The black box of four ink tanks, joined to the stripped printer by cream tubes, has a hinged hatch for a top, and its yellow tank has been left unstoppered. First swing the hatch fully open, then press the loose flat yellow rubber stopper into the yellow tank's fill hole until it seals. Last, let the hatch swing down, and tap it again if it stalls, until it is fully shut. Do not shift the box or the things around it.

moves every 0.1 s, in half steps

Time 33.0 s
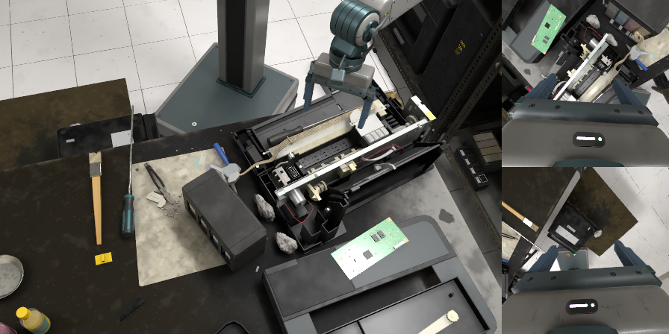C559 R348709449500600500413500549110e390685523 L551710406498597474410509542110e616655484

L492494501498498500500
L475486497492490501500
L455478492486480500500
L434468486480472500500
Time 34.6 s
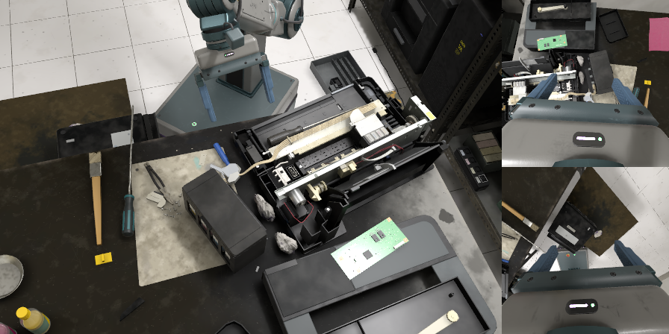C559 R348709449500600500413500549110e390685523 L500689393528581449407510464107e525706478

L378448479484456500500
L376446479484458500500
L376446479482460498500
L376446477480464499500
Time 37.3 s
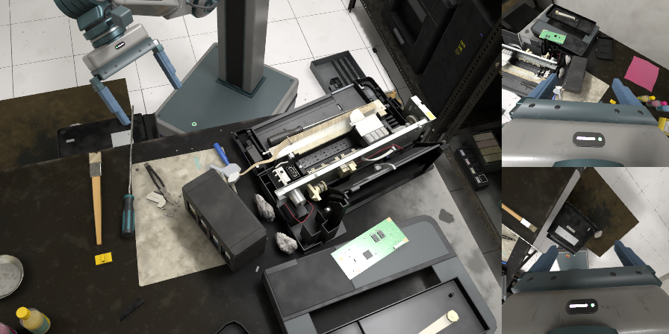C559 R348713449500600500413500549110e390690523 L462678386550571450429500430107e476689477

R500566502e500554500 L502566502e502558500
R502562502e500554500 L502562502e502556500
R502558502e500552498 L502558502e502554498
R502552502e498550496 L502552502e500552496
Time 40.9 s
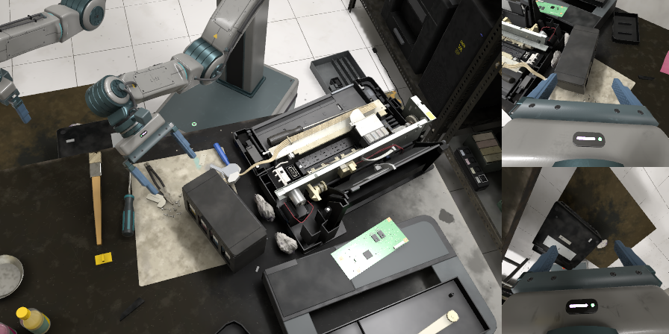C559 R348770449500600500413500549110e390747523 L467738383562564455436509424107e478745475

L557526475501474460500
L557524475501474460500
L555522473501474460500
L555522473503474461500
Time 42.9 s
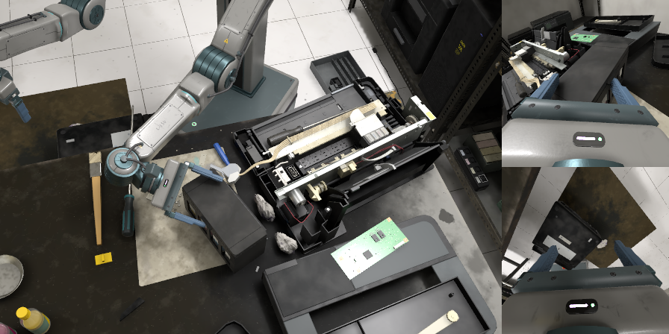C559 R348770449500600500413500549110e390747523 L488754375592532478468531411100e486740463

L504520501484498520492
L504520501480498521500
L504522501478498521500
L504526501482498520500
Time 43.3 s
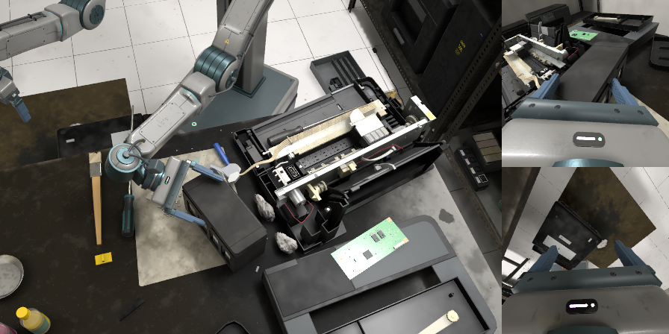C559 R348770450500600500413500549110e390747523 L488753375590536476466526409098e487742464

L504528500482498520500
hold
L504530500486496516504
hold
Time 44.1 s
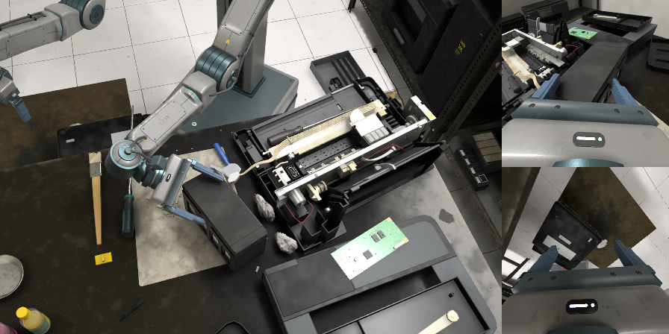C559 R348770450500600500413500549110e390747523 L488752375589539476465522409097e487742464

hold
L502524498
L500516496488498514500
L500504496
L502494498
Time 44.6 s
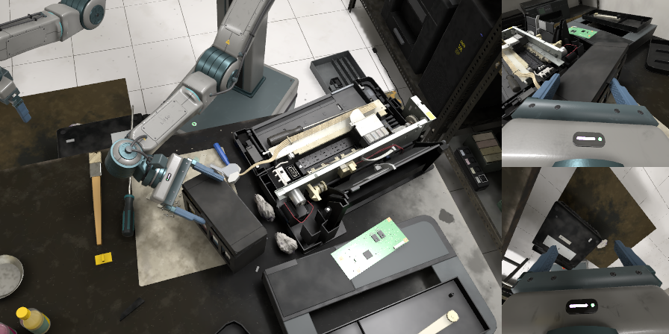C559 R348770449500600500413500549110e390747523 L488752375588541475465520408096e487742464

L506482499491504511500
L510470503495508509500
L517460510499514508510
L524452515501518508500
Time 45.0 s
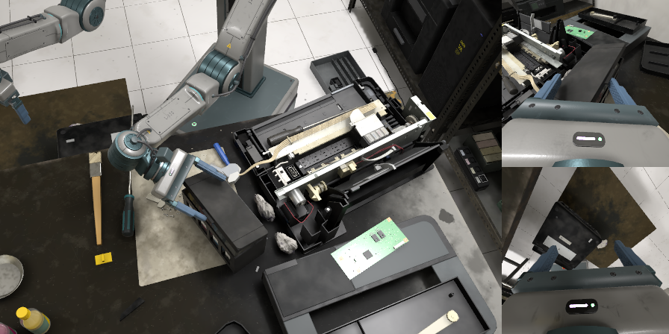C559 R348771448500600500413500549110e390747523 L489748375584544470460516410092e488746466

L531450520499522510500
L537452522500526514500
L543454525498528514489
L548458528498528516500
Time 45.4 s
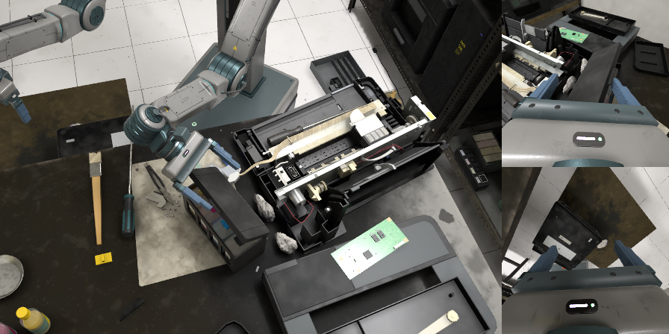C559 R348770449500600500413500549110e390747523 L495740379575551458446512417103e493752471

L552466532496528517500
L555472534496528517500
L557480535496528517500
L559486535496528515500
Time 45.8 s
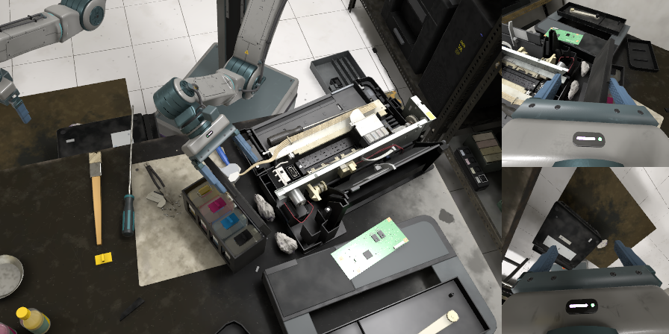C559 R348770449500600500413500549110e390747523 L502736383564556447434505425092e503760475

L557492535498526512500
L555498536497522508500
L546502533499516506500
L538504528
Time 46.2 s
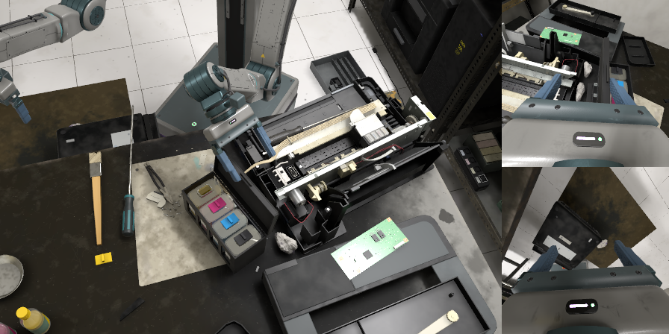C559 R348770449500600500413500549110e390747523 L512736389552559438424500435092e516766478

hold
R500498502 L511500511
hold
hold
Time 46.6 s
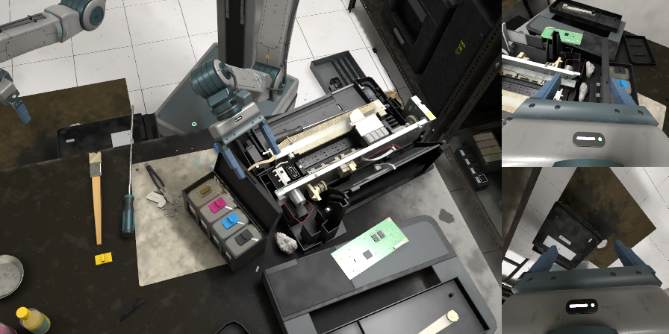C559 R348770449500600500413500549110e390747523 L513736390551559437423499436092e521767479

hold
L495482507
L483466506
L464454500
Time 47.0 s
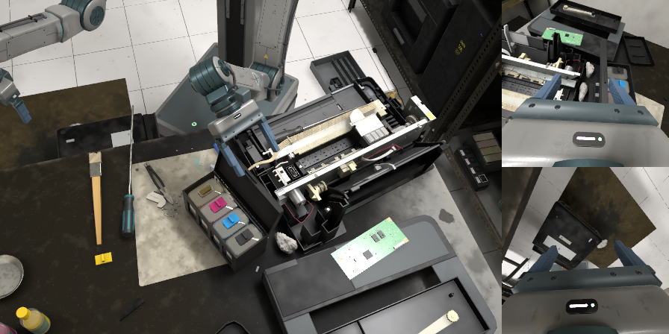C559 R348770449500600500413500549110e390747523 L513735391551559438423499436092e519767478

L446456487
L423462467
L405466451500500498497
L392476441500502500500
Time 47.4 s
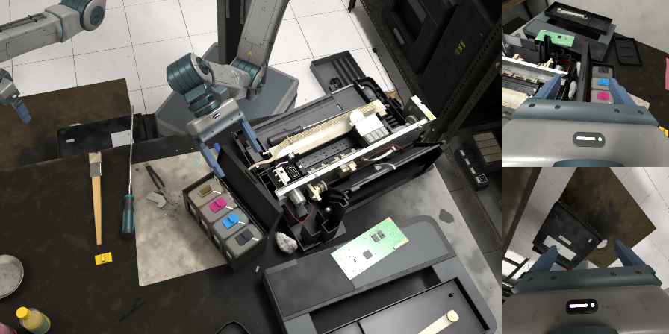C559 R348770449500600500413500549110e390747523 L500728385552559438423500436092e505761475

L381488438500506500500
L376508441502516502500
L372526443504526503500
L371540448506532503476
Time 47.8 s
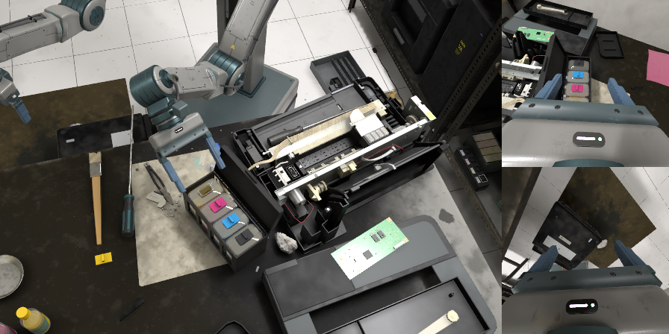C559 R348770449500600500413500549110e390747523 L480730375546560435418501442079e491753473

L371548450509534505464
L371552452509534505500
L371558452509534505490
L371562454507534505500
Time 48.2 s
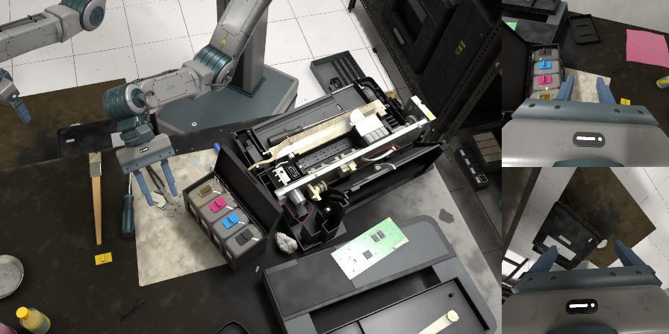C559 R348770449500600500413500549110e390747523 L459738367533564431409502458043e484748472

L374566457507534505492
L376570459507532505500
L378574461507532505492
L380574462506530503500
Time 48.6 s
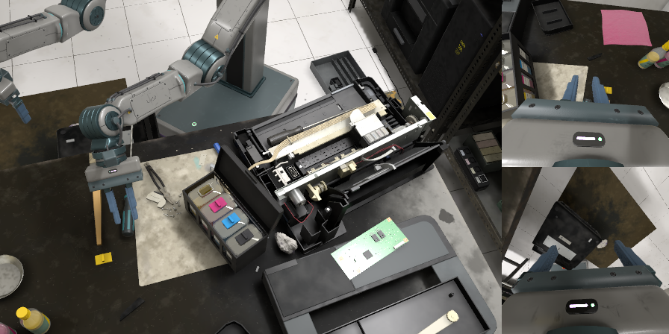C559 R348770449500600500413500549110e390747523 L439750360519568429403501475027e478741470

L389572465506530503495
L406562471506526503500
L427550479506520503500
L454530488504514503500
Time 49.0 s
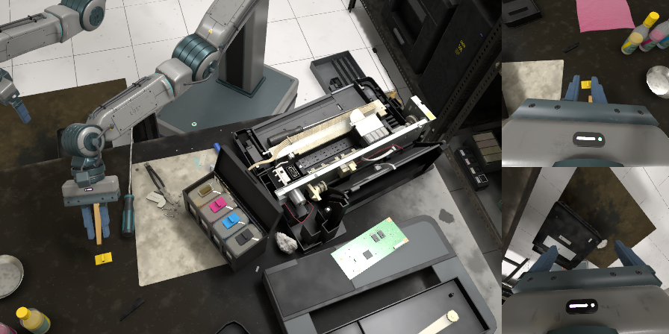C559 R348771449500600500413500549110e390747523 L423759355510570429401501487022e474732466

hold
hold
hold
hold
L503514496500502500500
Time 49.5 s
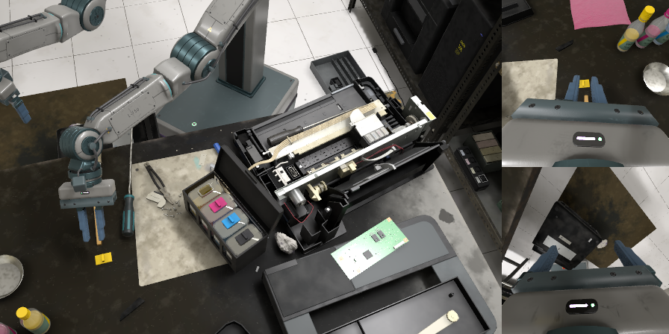C559 R348770449500600500413500549110e390747523 L421761354507571430401500490022e473730465

L505532489500506500500
L508552483500508500500
L507560479498512500500
L508558481498510502500
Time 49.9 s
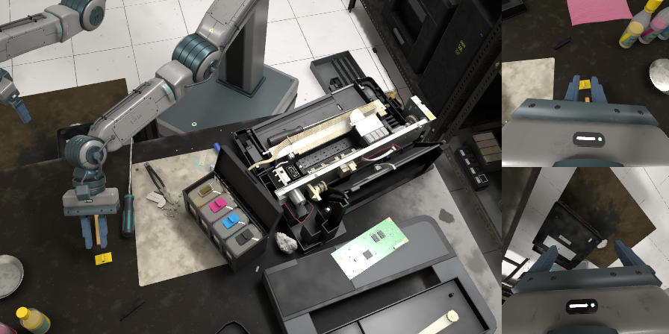C559 R348770449500600500413500549110e390747523 L422768352505571429400500494022e475729463

L506548487500508502500
L503538494
L504530498
L502526500500502500500
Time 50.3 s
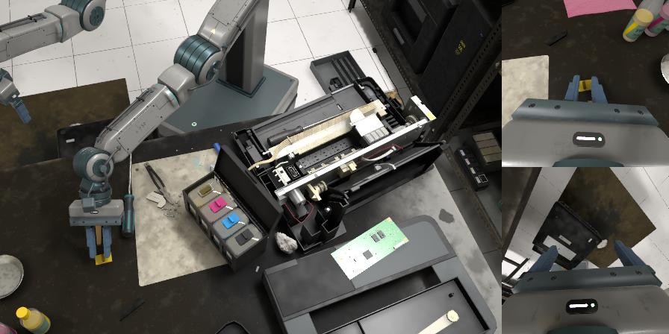C559 R348770449500600500413500549110e390747523 L422776350502571429400500497022e476728461

L504524500
hold
hold
L502498504
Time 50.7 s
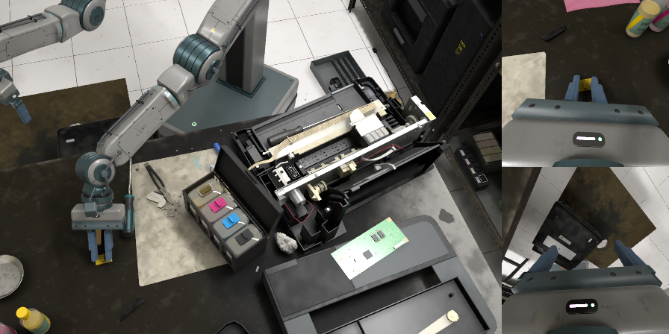C559 R348770449500600500413500549110e390747523 L422779349501571429400500498022e476726460

L502496504500500500478
hold
hold
hold
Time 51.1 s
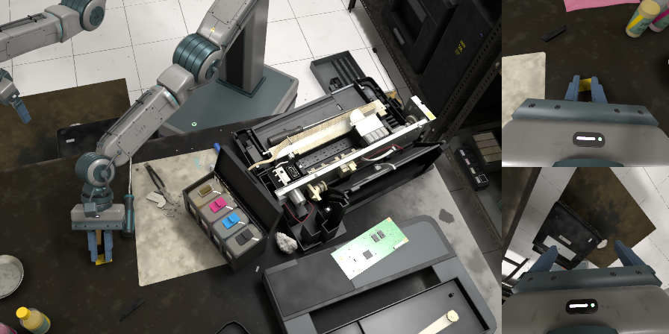C559 R348770449500600500413500549110e390747523 L422779349502571429400500498014e476725460

hold
hold
hold
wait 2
L505496505
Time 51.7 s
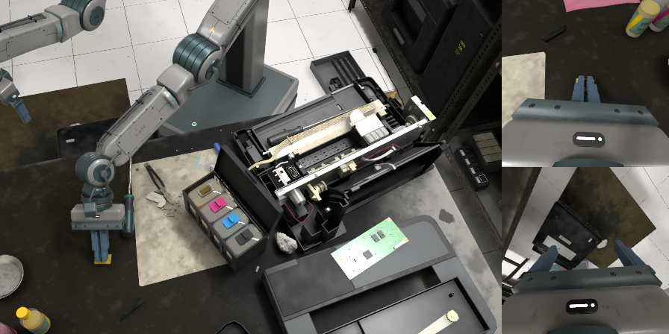C559 R348770449500600500413500549110e390747523 L422779349502571429400500498005e476725460

L505494505
hold
L505494505
hold
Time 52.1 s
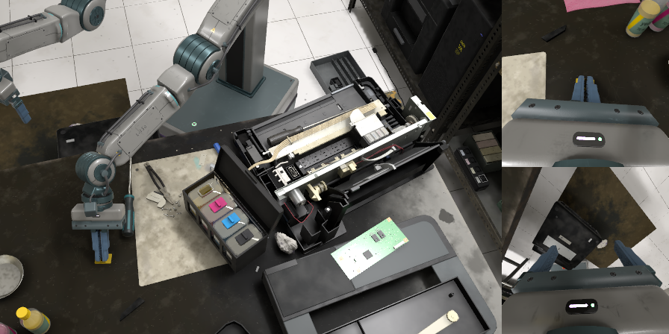C559 R348770449500600500413500549110e390747523 L422779349502571429400500498005e476726460

hold
hold
L503476508
L503452512
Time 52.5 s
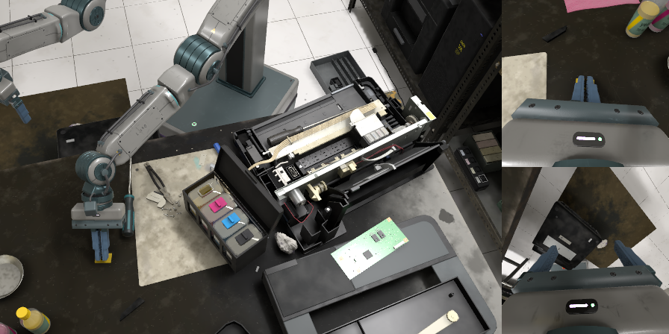C559 R348770449500600500413500549110e390747523 L423778349501571429400500498005e476727460

L508426519
L519410524498496500500
L544404533498484500500
L571404539500472500500
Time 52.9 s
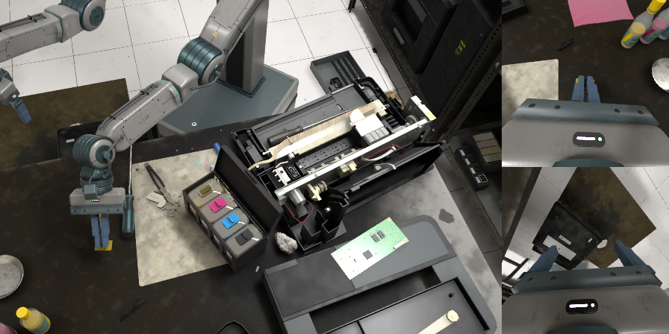C559 R348770449500600500413500549110e390747523 L426764353504571429400499494005e477734465

L595410549500462500500
L609412553500458500500
L616416556500456500500
L620418558500456498500
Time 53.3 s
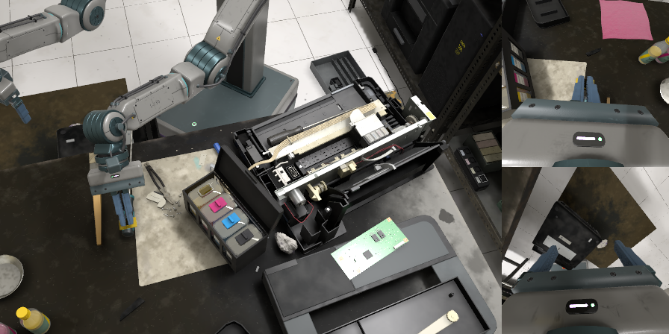C559 R348770449500600500413500549110e390747523 L443750361519571432404499472005e480742469

L620430560500458498500
L621442562500460498500
L619456566500466500500
L617468568500470500500
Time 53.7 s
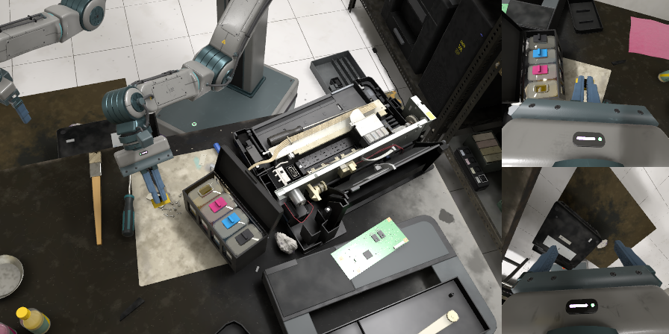C559 R348770449500600500413500549110e390747523 L462741371533571437412499453005e484748472

L615478568500474500500
L611484567502476498500
L596488561502480498500
L579492549500484500500
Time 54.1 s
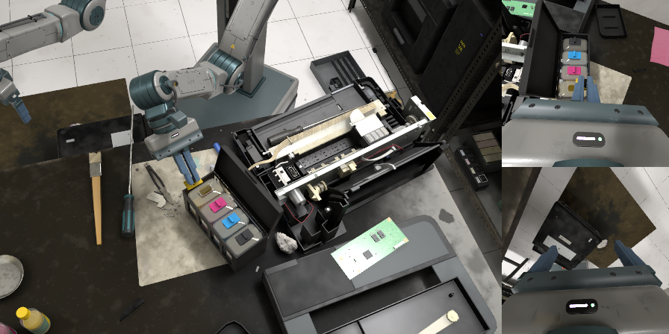C559 R348770449500600500413500549110e390747523 L477739380539571441417499444005e491755475

L550494532500490500500
hold
hold
hold
hold
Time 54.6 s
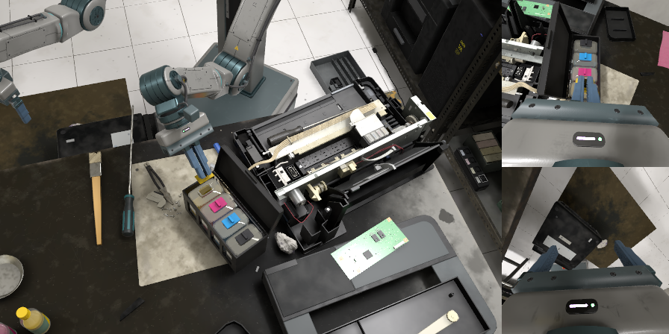C559 R348770449500600500413500549110e390747523 L483739384542571443420500440005e494757476

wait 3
L500498500
hold
L500498500
hold
hold
L500516502
L500534500
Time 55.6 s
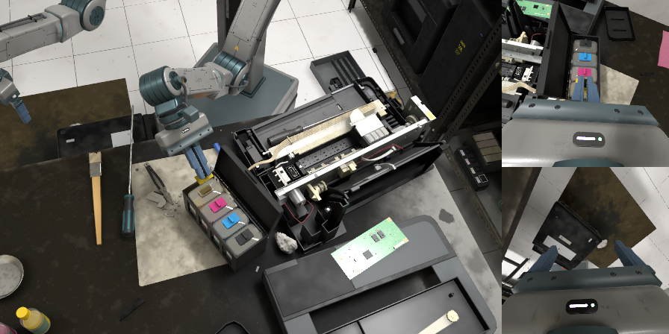C559 R348770449500600500413500549110e390747523 L483739384542571443420500440005e494757476

L502554500
L502560500
L502552500
L500542502
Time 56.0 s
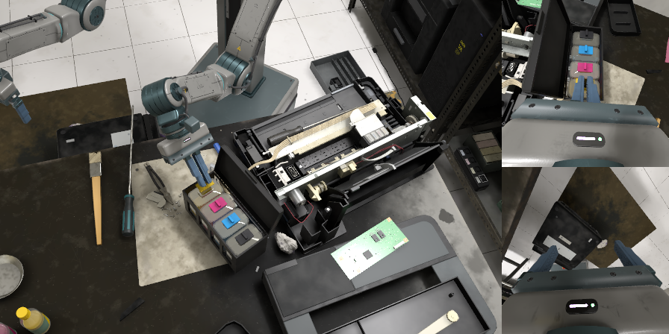C559 R348770449500600500413500549110e390747523 L483748384542571443420500440005e497761480

L500530502500500500500
L500526502
L500522502
L500520502
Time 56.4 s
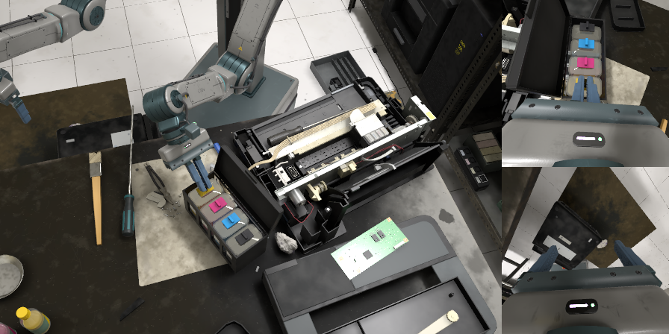C559 R348770449500600500413500549110e390747523 L483753384542571443420500440005e498763482

L500520502
L502526502
hold
hold
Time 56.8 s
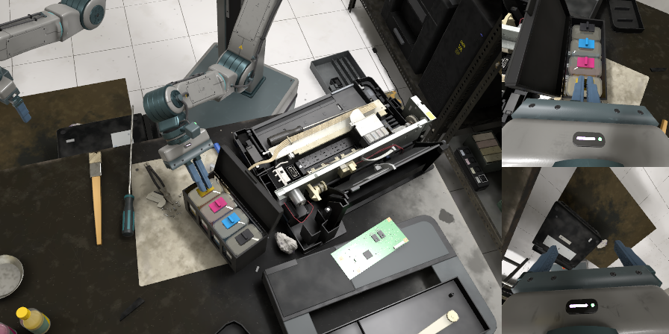C559 R348770449500600500413500549110e390747523 L483754384542569442420499440005e498763483

hold
L502512500
L502502500506500501515
L502500500
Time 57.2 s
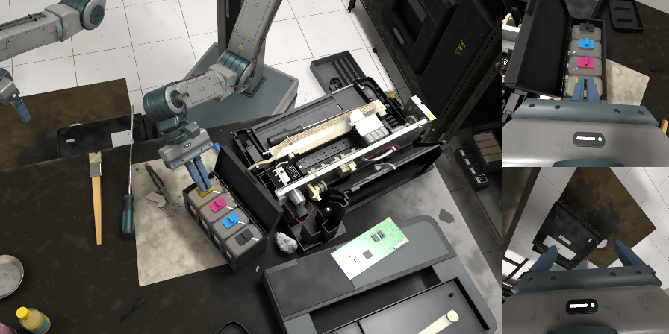C559 R348770449500600500413500549110e390747523 L483754384543569442420499440005e498763482

hold
hold
hold
hold
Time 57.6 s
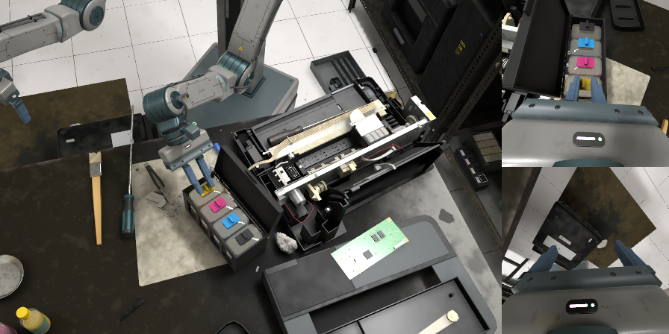C559 R348770449500600500413500549110e390747523 L483754384542570443420500440020e498763482

L502494502500500500504
L500478502
L500456502500498500510
L499428506
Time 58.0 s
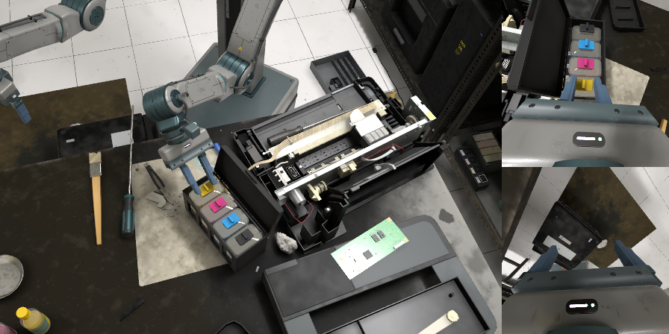C559 R348770449500600500413500549110e390747523 L483752384542571443420500440034e497762481

L499412510500502500505
L504412514496512499500
L508420515491524495504
L514432514489536493500
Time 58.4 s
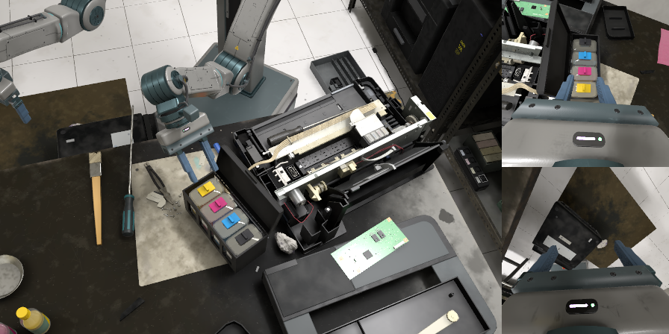C559 R348770449500600500413500549110e390747523 L483740385541570441418500443043e495759478

L518442516487542492503
L527450521487542494500
L536460528487538494500
L551476540491526495500
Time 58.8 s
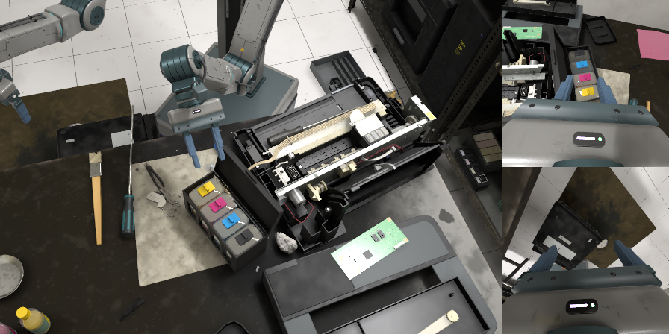C559 R348770449500600500413500549110e390747523 L487730388527563428406500465046e501763480

L562496549
L554522542498506498500
L531542526
L500542502
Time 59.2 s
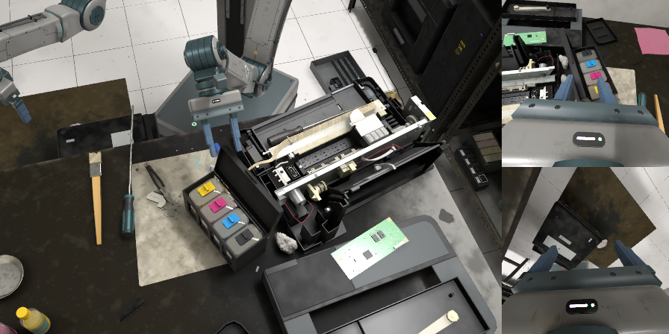C559 R348770449500600500413500549110e390747523 L495732394523561424404500471046e511769484

L475528481
L453508462
L439496445
L434498436
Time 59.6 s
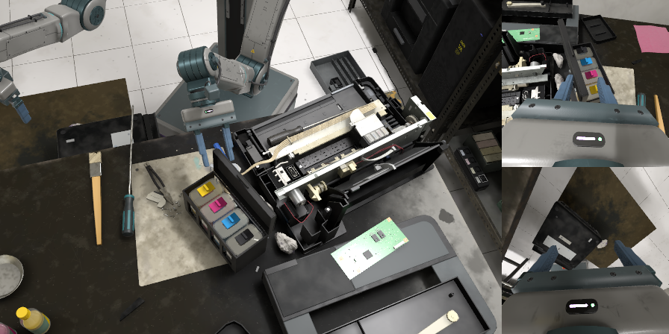C559 R348770449500600500413500549110e390747523 L491736391523561425404500471046e507768485

L433510432
L438530435
L444546440
L456556451
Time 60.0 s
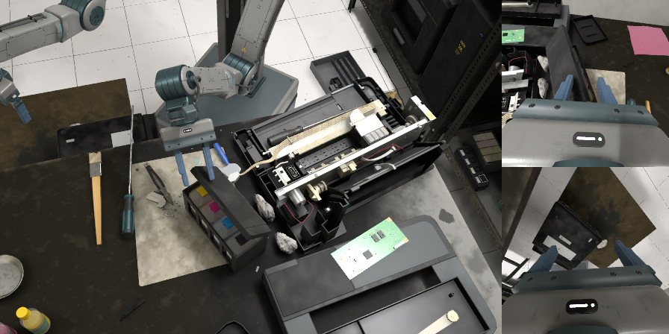C559 R348770449500600500413500549110e390747523 L479739378524562425404501470046e500763481

L467558462
L481550474
L488542483
L495532493
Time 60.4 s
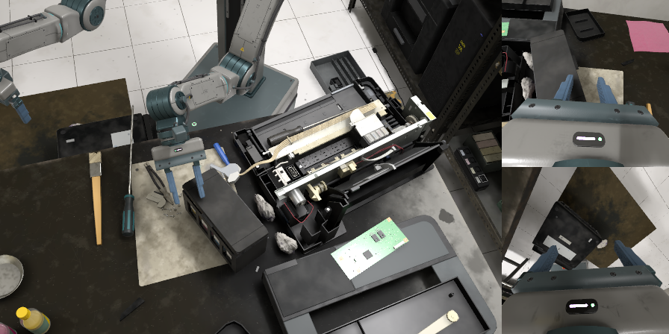C559 R348770449500600500413500549110e390747523 L474747373524561425404501471046e499763481

L500526498
L500526500
L500532500
hold
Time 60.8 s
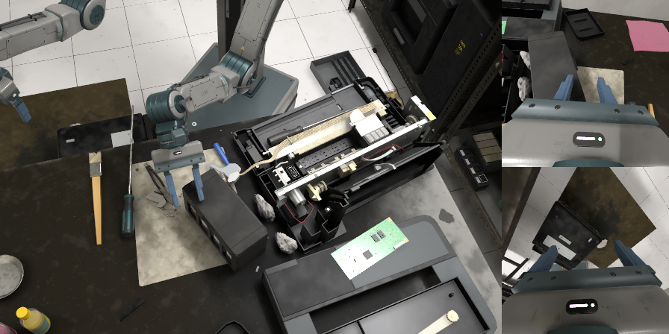C559 R348770449500600500413500549110e390747523 L474750373524560424404501471046e500763482

L502528500
hold
hold
L502508498
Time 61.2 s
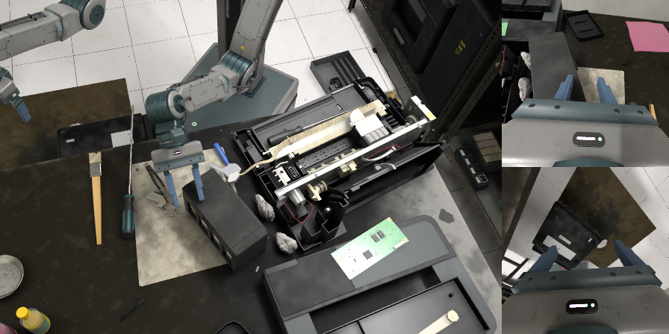C559 R348770449500600500413500549110e390746523 L474750373524559423404501471046e499764482

L500490498505500505504
L494468503505500505500
L485446510502500504521
L463426529
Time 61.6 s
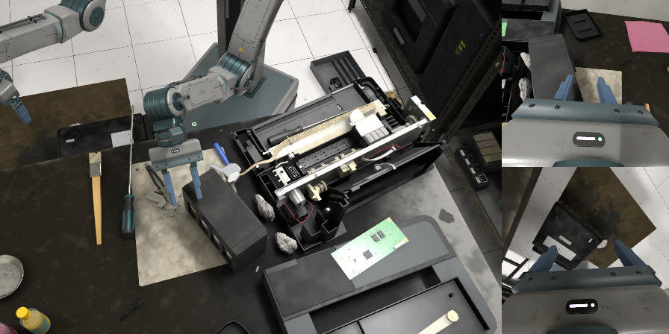C559 R348771448500600500413500549110e390747523 L472746373523561424404501471049e498762481

L441422544500500502537
L426424552
L422430552500500500509
L435442542
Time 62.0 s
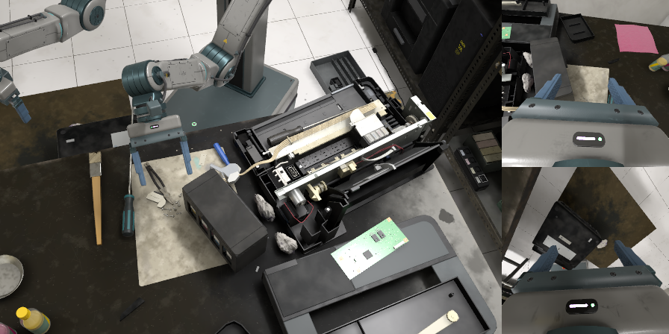C559 R348770449500600500413500549110e390747523 L461734381523561424404500471091e485757484

L452456534
L472472522
hold
hold
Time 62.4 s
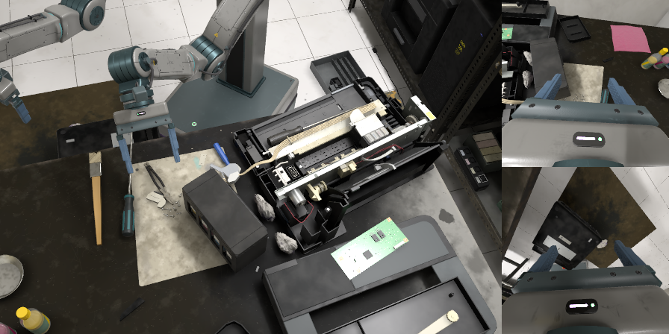C559 R348770449500600500413500549110e390747523 L456730384523561424404500471091e478754486

hold
hold
hold
hold
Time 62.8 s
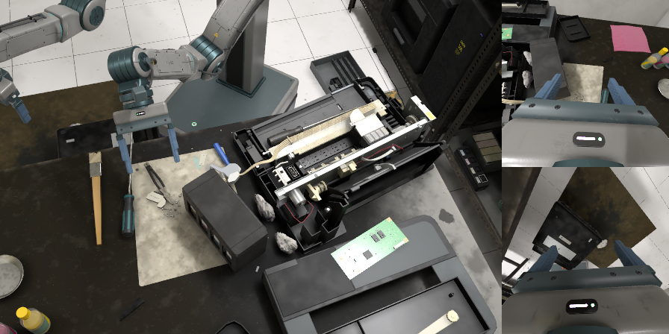C559 R348770449500600500413500549110e390747523 L456730384523561424404500471091e477754486

hold
hold
hold
hold
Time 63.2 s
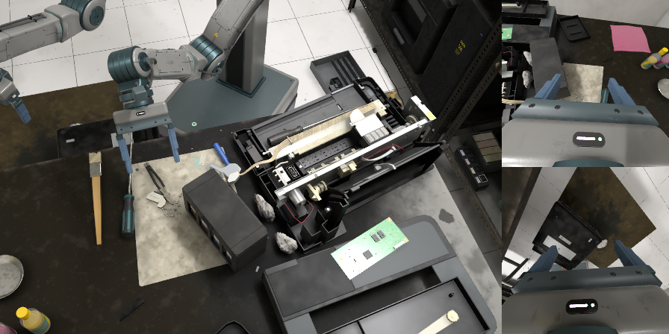C559 R348770449500600500413500549110e390747523 L456730384523561424404500471091e477754486

done
